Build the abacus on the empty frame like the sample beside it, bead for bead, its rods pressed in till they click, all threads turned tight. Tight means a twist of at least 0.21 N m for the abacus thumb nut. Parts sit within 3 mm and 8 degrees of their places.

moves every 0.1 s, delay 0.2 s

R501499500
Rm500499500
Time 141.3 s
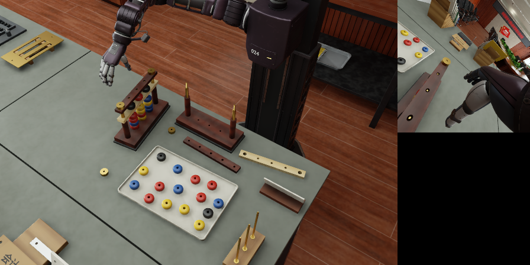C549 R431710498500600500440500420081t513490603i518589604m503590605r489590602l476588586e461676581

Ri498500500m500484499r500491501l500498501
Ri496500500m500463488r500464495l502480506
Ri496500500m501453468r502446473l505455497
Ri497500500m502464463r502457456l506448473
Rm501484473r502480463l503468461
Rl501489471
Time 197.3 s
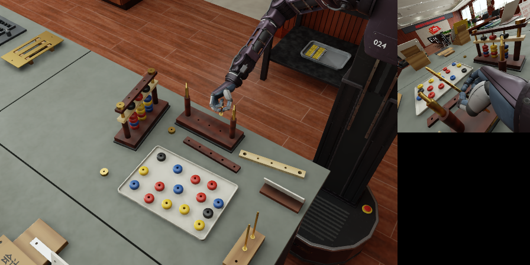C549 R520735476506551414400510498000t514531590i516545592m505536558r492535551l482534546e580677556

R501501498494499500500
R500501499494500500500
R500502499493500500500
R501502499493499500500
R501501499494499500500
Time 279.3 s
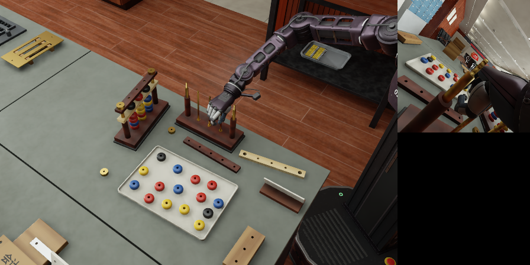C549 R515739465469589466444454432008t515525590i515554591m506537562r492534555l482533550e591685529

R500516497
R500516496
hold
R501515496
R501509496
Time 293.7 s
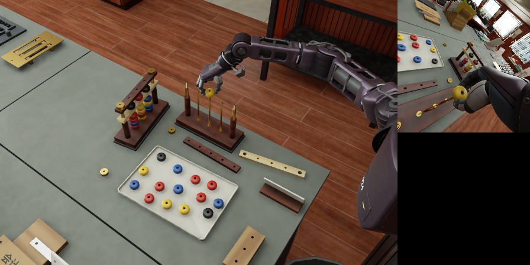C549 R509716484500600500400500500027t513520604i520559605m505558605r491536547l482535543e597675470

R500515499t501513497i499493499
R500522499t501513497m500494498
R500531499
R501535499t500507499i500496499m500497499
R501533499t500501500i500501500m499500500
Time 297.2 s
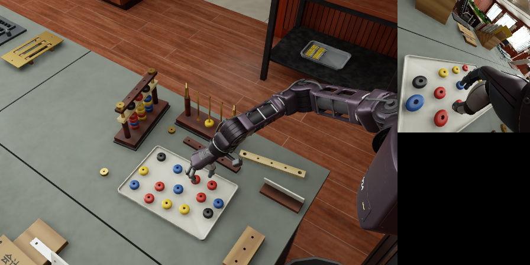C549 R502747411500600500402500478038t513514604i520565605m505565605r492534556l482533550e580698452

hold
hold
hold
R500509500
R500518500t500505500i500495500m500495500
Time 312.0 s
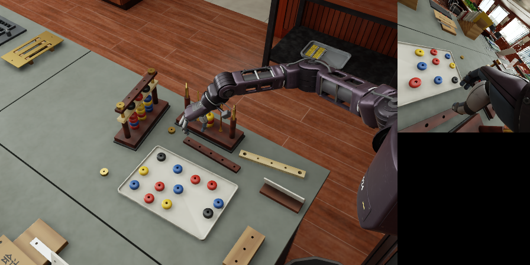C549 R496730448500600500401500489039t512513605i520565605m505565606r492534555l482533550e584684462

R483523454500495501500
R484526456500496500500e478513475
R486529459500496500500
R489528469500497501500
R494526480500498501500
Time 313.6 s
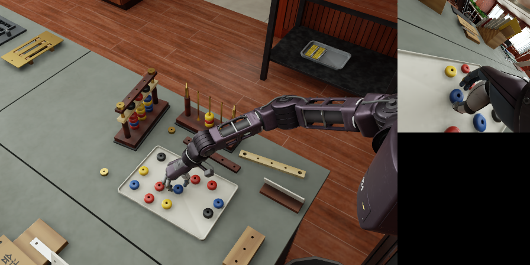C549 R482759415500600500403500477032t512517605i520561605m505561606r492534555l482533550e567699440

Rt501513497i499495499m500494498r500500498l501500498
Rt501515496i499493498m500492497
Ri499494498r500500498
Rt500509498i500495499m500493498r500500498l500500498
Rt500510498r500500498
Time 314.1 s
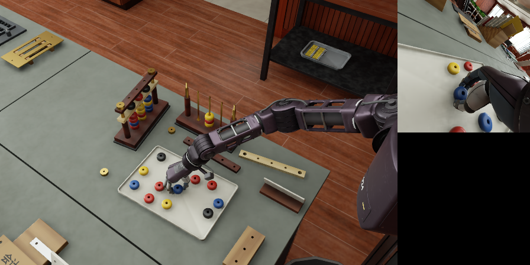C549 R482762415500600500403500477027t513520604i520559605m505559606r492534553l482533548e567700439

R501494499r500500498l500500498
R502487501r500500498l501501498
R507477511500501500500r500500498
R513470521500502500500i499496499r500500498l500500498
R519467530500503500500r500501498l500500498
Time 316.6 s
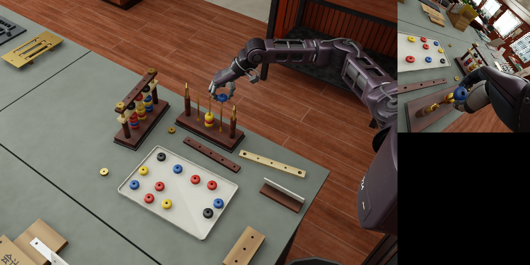C549 R520716477500600500400500500028t513518605i520559605m505559606r492534550l482533546e609672473

R500513498t500509498l500501498
R500518499t500507499i500497499m500495499
R500527499t500506499i500498499m500496499e498504499
R501534499t500504499m500497499l500500501e498508498
R501534499t500502500i500499500m500499500e498511497
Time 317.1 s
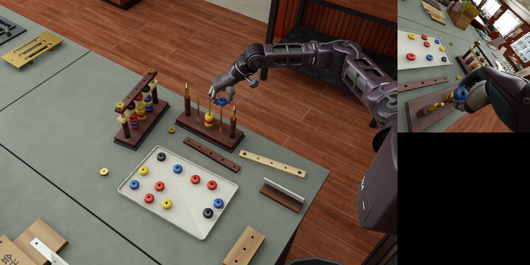C549 R520722477500600500400500500027t512519605i520558605m505559606r491535549l482535544e609674473

R501530499t500499500i500501501m500501500l500500501e497511497
R500518499t500497500i500503500m500503500l500500499
Rt500495500i499505500m500505500l500500499
Ri500505500r500499502l501499502
Rt500498500r500499504l501499503
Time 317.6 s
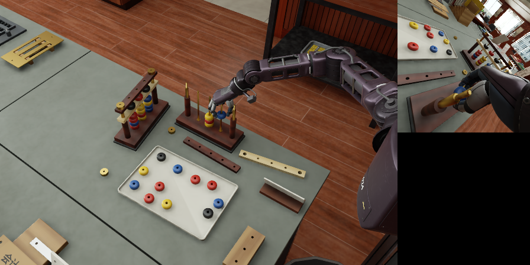C549 R520737477501600500400501500031t512517605i520560606m505561606r491535549l481535544e607679471

Rr500499503l500500503
Rl500500503
Rr500500502l500500501
Rl500500501
Rl500500501
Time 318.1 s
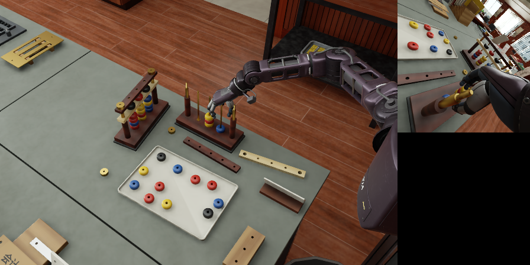C549 R520737477500600500400500500039t512514605i520565606m505565606r491534553l481534548e607679471

R500499499r500500502
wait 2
R500487499
R500475499
R501466499
R500464498
R495469492
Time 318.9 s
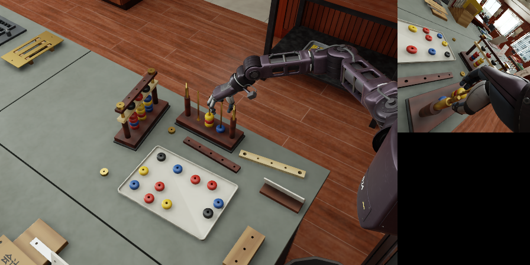C549 R519731477500600500400500500039t512514605i520565606m505565606r491534555l481534549e608677472

R488478485
R477491474500501500500
R469504466500503500500
R466514462500503500500
R466519461500503500500
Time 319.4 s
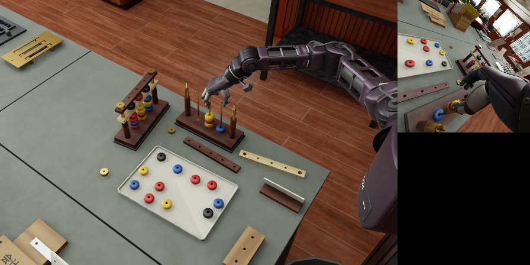C549 R513720469500600500400500502039t512514605i520565606m505565606r491534555l481534549e604675472

R467523462500503501500
R468526464501503501500
R469529465e467516477
R470531466500502500500e468515475
R472534468500503500500
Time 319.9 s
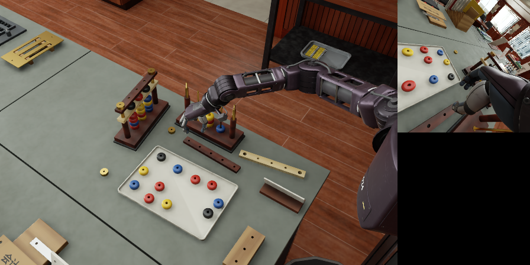C549 R495732450500600500400500507039t512514605i520565606m505565606r491534555l481534549e586684463

R476536471500503501500
R483535479500502501500
R490531486
R496518494501501500500
R499506498
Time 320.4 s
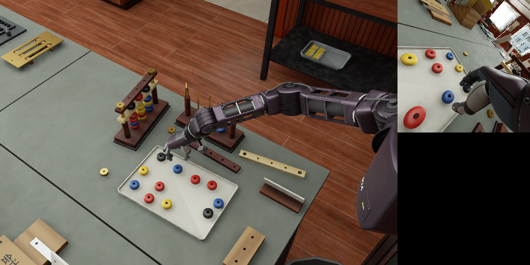C549 R482751436500600499401501511039t512514605i520565606m505565606r491534555l481534549e570694447

hold
hold
R501509499
R501518499t500505500i500493500m500494500l501499501
R501521498
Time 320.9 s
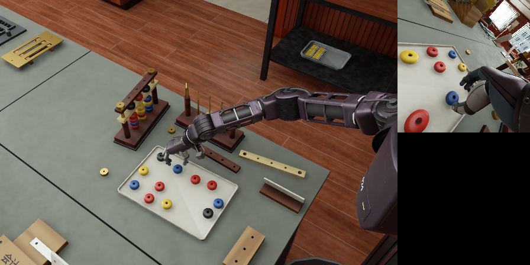C549 R481753436500600500401500512039t512514605i520565606m505565606r491534555l481534549e569695446

R500518498500500501500t500505500m500494500
R501511499i500497499m500497499
Rt501509498i499495498m500495498r500500499l500500499
Rt501511498i499495499r500500497l500500498
Rt501512497i499495499m500495498l501500498
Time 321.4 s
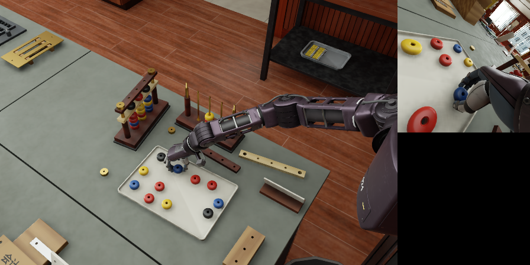C549 R481762436500600500401500512028t512518605i520557605m505559606r491534555l482533550e568699442

Rt501511498l501500498
Rt500510498r500500498l501501498
R500498499t500509498i500496499r500500498
R500493499t500508499r500500498l500500498
R502486500r500500498l500500498
R509474508500499500500m500496499r500500498
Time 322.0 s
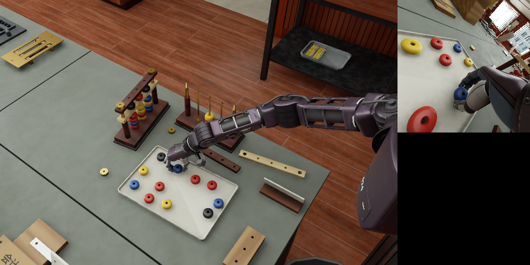C549 R481762436500600500401500512027t512519604i520557605m505559605r491534551l482534546e568699442

R517464517t501508498i499498499r500501498
R524458524500498500500t501507499i499498500l500501499e525478535
R527458527500497500500e528475535
R529459529500497499500t500509498i500496500m500495499r500501500
R530460530500497499500t500510498i500495499r500501499
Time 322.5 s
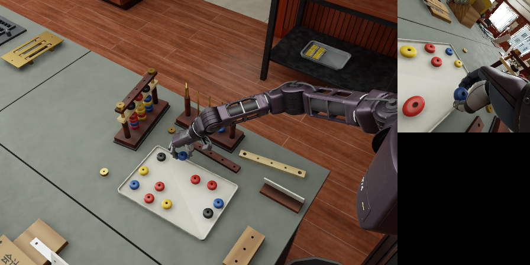C549 R487748442500600500401500510027t513518605i520558605m505559605r492535549l482534544e576693453

R530459531499497500500t500508498i500496499m500496499
R531461532499497500500t500506499i499497499
R532463533500497500500t500505499i499498499m500497499r500500501l500500501
R532465533500497499500r500499502
R531470532500497499500t501506499
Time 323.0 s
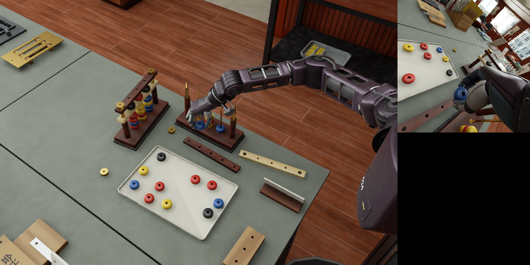C549 R502727458499600500400499505027t512518604i520557605m505559606r492536548l482535544e592680467

R529477530t501509498i500496499m500495498
R523491524500498500500t501510498r500501499l501500499
R516503516t500508499m500496499
R508506507t500509499
Rm500495499r500500499l500500499
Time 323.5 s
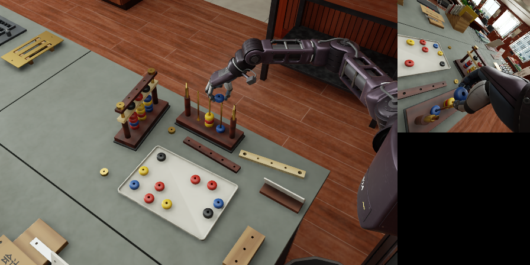C549 R518714475500600500400500500027t512519604i520557605m505559605r492535549l482535545e608672473

Rt501509498
Rt501507498i499497500m500496499
Rt501506499i499498500m500497499l500500501
R500500499t501505499r500500501
Rr500500502l500499502
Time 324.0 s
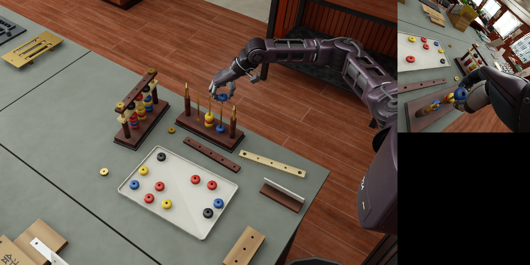C549 R520716477500600500400500500027t512519604i520557605m505559606r492535548l482535543e610672473

R500501499
Rt500506499
hold
Rt500507499
hold
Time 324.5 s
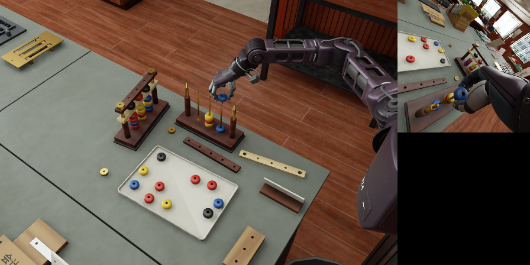C549 R520716477500600500400500500028t513518604i520558605m505559606r492535550l482534545e609672473

R500502498m500496499
R500506497
R500511497
R500515498
R500522499
R501531499
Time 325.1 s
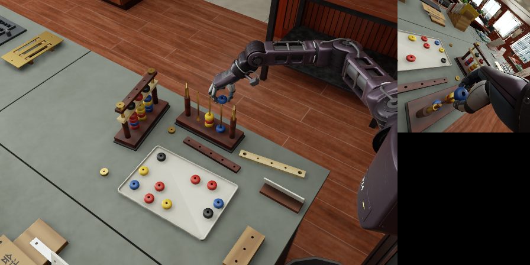C549 R520719476500600500400500500027t512518604i520558605m505559606r492535550l482534545e609673473

R501535499t500503500i500499500m500498500
R500533499t500499500i500499500m500499500
R500523499t500498500i500502500m500502500
R501511499t500496500i500504500m500504500
R501502498t500496500i500505500m500505500
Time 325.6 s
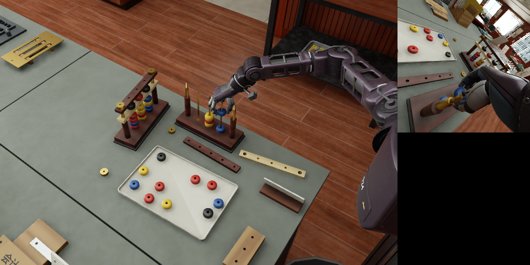C549 R520735476500600500400500500029t512518605i520558606m505560606r492535550l482534545e608678472

Rt500497500i500505500r500500501l500500501
Rt500499500r500500502l500500502
R500499499l500500502
Rm500500499r500500502l500500502
R500498499
Rr500500502l500500501
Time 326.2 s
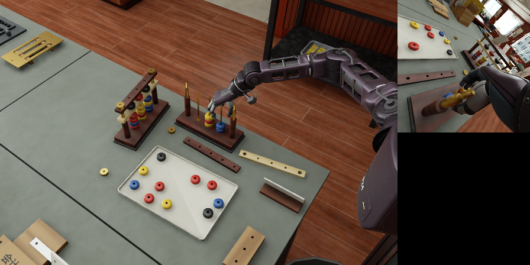C549 R520737476500600500400500500039t512514605i520565606m505565606r492535552l482534547e608679471

Rl500500501
Rr500499503l501499502
hold
R500497499r500499501
R500486499
R501473499e502486504
R501466498
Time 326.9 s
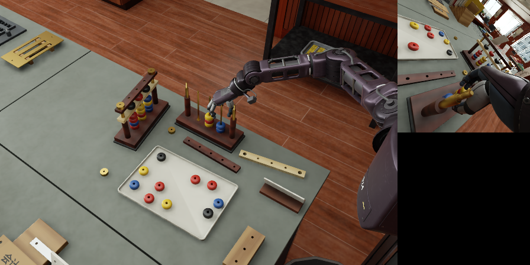C549 R520737476500600500400500500039t512514605i520565606m505565605r492534556l482533550e608679471

R500467497
R493478487
R485489475
R478500463
R474506455500499500500
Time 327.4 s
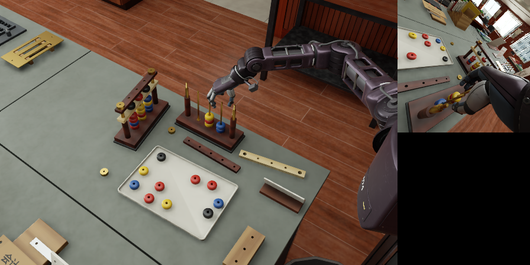C549 R519723474500600500400500500039t512514605i520565606m505565605r492534555l482533550e608674473

R472509452
R472511451500499500500
R473513452500499500500
R473513453500499500500
R473514453500498501500
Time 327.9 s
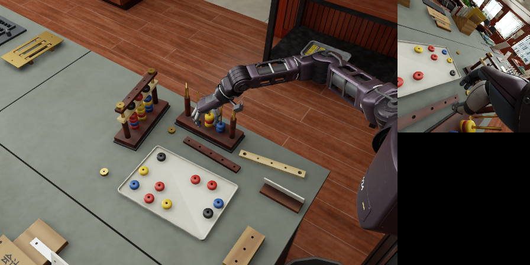C549 R505726452500600500400500499039t512514605i520565606m505565605r492534555l482533550e594680468

R473515454
R474517454e467512473
R474518454500499500500
R474519454
R475522455501499500500
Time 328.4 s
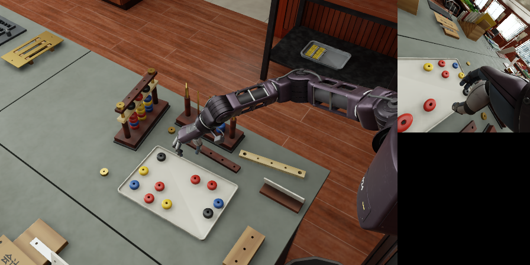C549 R490734429500600500400500497039t512514605i520565606m505565605r492534555l482533550e576688456

R476524457
R478526460500499501500
R484527470
R490524481500499501500
R496515491
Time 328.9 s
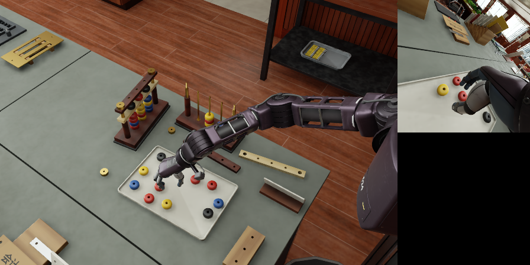C549 R477746406501600500400501495039t512514605i520565606m505565605r492534555l482533550e561695436

R499505497
hold
hold
R500508499
R500518499t500506500i500494500m500495500
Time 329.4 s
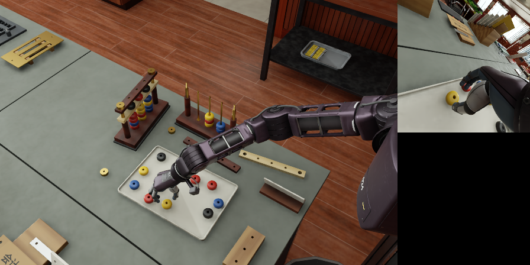C549 R474753401500600500400500494039t512514605i520565606m505565605r492534555l482533550e558697429

R501521499
R501519498t500506500
R501511499t500503499m500499500
Rt501508498i499496499m500497499r500500499l500500499
Rt501510498i499495499m500496499r500500497l500500498
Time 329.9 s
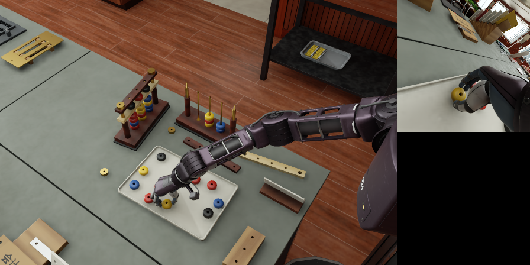C549 R474761401500600500400500494029t512518605i520560606m505560605r492534555l482533550e558700425

Rt501510498i499494499m500495499
Rt501511498m500494499l501500498
Rt501512497i499493498m500493498r500500498l501500498
Rt501514497i499492498m500493498r500500498
Rr500500498l500500498
hold
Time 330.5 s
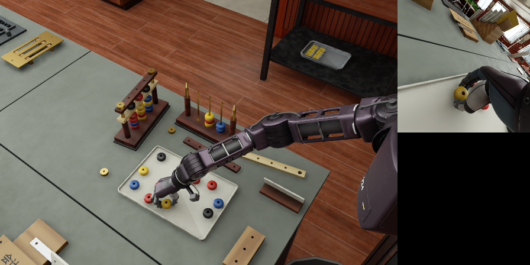C549 R474762401500600500400500494027t513520604i520558605m505560605r492534552l483533547e558701425

R501500499i500493499r500500498l500500498
Rt500512497i500494499r500500498l500501498
hold
Rt500510498i499495499m500495499r499501498
Rt500509498i499496499m500496499l500501499
R501497499t500507499
R501491499m500496499r500501500l500501500
R504483505i499496499e502492516
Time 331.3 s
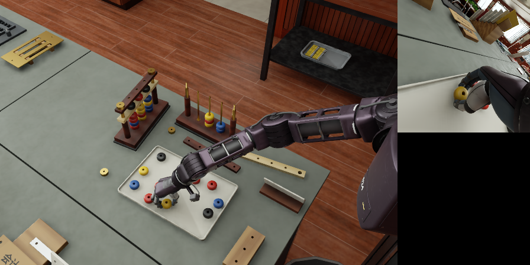C549 R474762401500600500400500494027t512520604i520558606m505560605r491535548l482534543e558701425

R511475517i499497499r500501501l500500501
R519470530500501500500t501507499
R524469537r500500501
R526470541t501508499
R526472541500501499500t501509498i500496499
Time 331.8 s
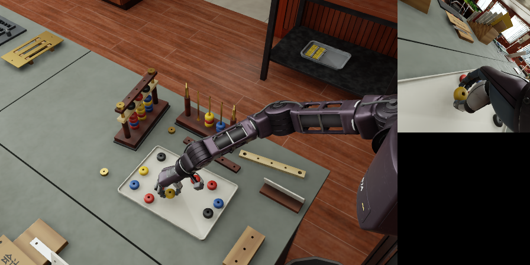C549 R479751410500600500400500495027t512519605i520558605m505560605r491536548l482534544e565696441

R526472542r500500499
R526473542500501500500l500500499
R526474543500501500500e530479531
R526475543t500510498i499495499m500495498r500501499
R526475542500501499500t500511498m500494498
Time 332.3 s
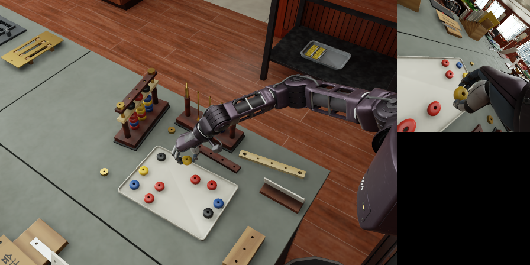C549 R492738430500600500400500497027t513519605i520558605m505560605r492535548l482534544e578690456

R527475542500501500500l500501500
R527475543500501500500
R527477543500501500500
R527478544t501510498m500495499
R526479543500501499500
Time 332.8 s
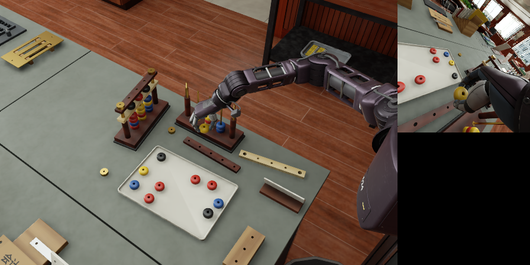C549 R506725453500600500400500498027t512519605i520558605m505560605r492536547l481535543e595679468

R524484539t501509498i500496499
R519491530500501500500
R513497519t500508498m500496498
R505499508i499497500
R501499501t500509498
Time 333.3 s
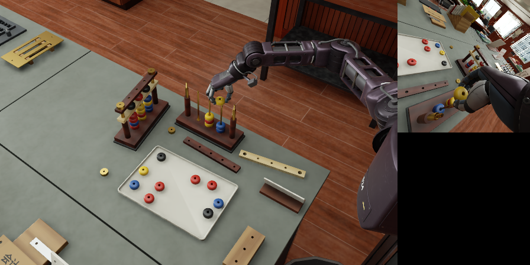C549 R519716474500600500400500500027t513519605i520558605m505560605r492536547l481535543e608672473

Rt501512497i499495499m500494498
Rt501513497i499493498m500493498
hold
R500500499
R500504498t501513497
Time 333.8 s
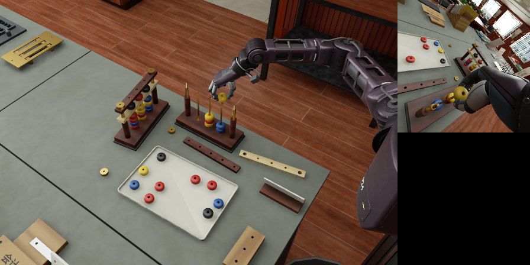C549 R520716477500600500400500500027t512520604i520558605m505560605r492536547l481535543e610672473

R500509497
R500514498
R500519499
R500527499
R501534499t501510498i499495499m500495499
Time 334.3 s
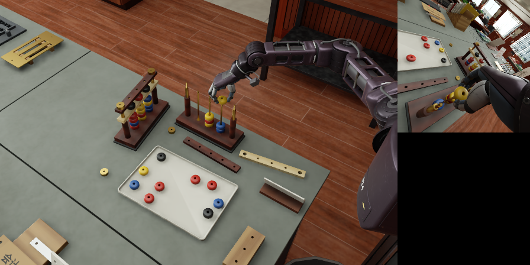C549 R520721476500600500400500500026t512520604i520558605m505560605r492536547l481535543e609674473

R501534499t500503500i500498500m500498500e496507498
R501530499t500499500i500501500m500501500e496506498
R501517499t500497500i500503500m500503500e498506498
Rt500496500i500504500m500504500
hold
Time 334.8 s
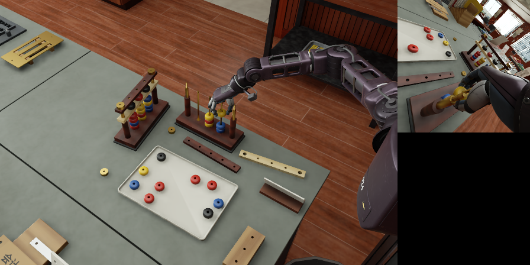C549 R520736476500600500400500500028t512519605i520559606m505560605r492536547l481535543e608677472

R500499498i500502500m500501500
Ri500502500r500499503l501499503
R500498499t500499500r500500503l500499503
R500489499r500498505l501498504
R500478499m500501500r500500503l500500502
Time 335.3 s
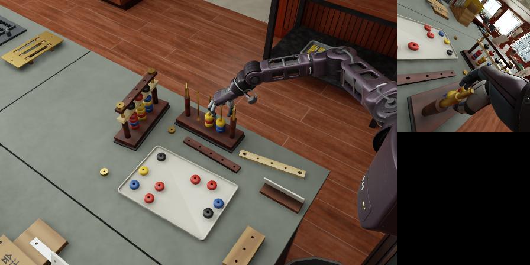C549 R520737476500600500400500500036t512515605i520563606m505564605r492536548l481535544e608678471

R500467499l500500501
R501461498r500500502l500500501
R500461491
R500465483l500500501
R498474469500499500500r500499501l500500501
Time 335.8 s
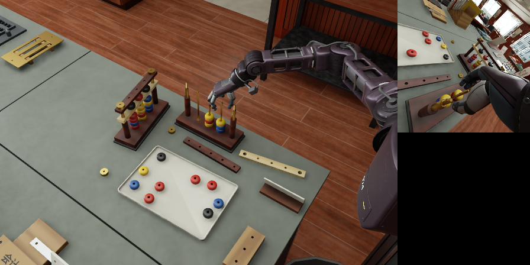C549 R520723476500600500400500500037t512514605i520564606m505565605r492535553l482534548e610673473

R498485456
R497497448500499500500
R497505445500499500500r500500501l501499501
R498512445
R498516446500498500500e481511494
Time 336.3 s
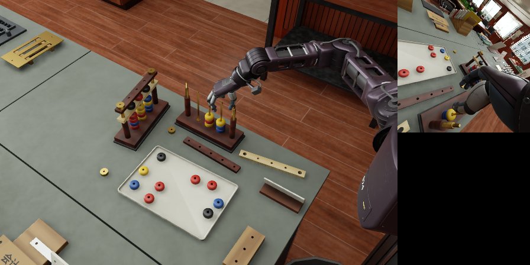C549 R519714459500600500400500499038t512514605i520564606m505565605r492534555l481534549e608672473

R498519447
R498521449
R498525450499499500500
R498528451
R498531453500499499500
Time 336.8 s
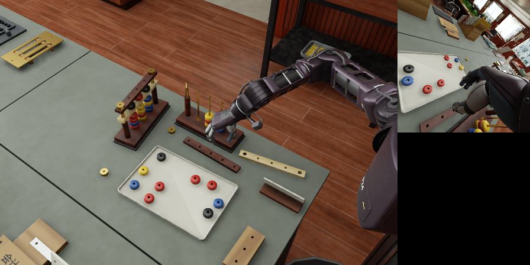C549 R517723432500600500400500497038t512514605i520564606m505565605r492534556l482533550e598680469

R498534456500499500500
R499538460500498500500
R499540466
R500538476e493521483
R500532486
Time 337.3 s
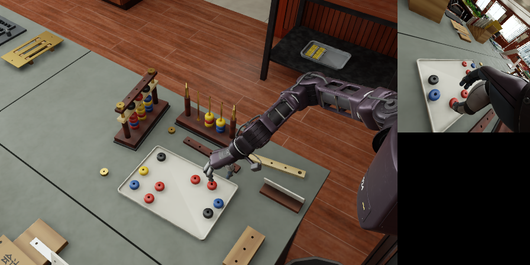C549 R516742407500600500400500495038t512514605i520564606m505565605r492534556l482533550e585698456

R500519494
hold
hold
hold
hold
